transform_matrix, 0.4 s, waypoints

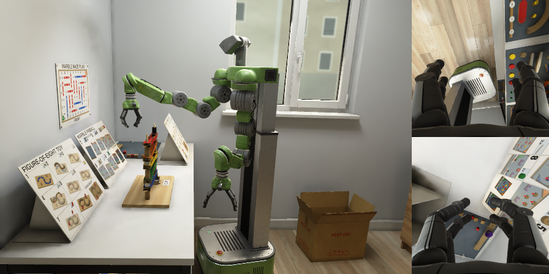R 653 -92 1017, -1 4 -100, 97 25 0, 36, tips 18 -26 147, 18 26 147, -18 26 146, -18 -26 147. L 246 398 705, 0 0 -100, 91 -41 0, 126, tips 18 74 147, 18 -74 147, -18 -74 147, -18 74 147. Base. Camera 676 1691 1350, -25 -94 -22, -97 25 4
right matrix: -0.247 0.969 -0.007 0.653 0.968 0.247 0.039 -0.092 0.039 0.003 -0.999 1.017; gripper: 0.036; thumb: 0.018 -0.026 0.147; index: 0.018 0.026 0.147; middle: -0.018 0.026 0.146; ring: -0.018 -0.026 0.147
left matrix: 0.405 0.914 -0.001 0.246 0.914 -0.405 -0.001 0.398 -0.001 0.000 -1.000 0.705; gripper: 0.126; thumb: 0.018 0.074 0.147; index: 0.018 -0.074 0.147; middle: -0.018 -0.074 0.147; ring: -0.018 0.074 0.147
base: 0.000 0.000 0.000

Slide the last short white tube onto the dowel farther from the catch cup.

right matrix: -0.309 0.951 0.019 0.667 0.950 0.309 -0.048 -0.199 -0.051 0.003 -0.999 1.003
left matrix: 0.405 0.914 -0.001 0.246 0.914 -0.405 0.001 0.398 0.000 -0.001 -1.000 0.705
base: 0.000 -0.001 0.000
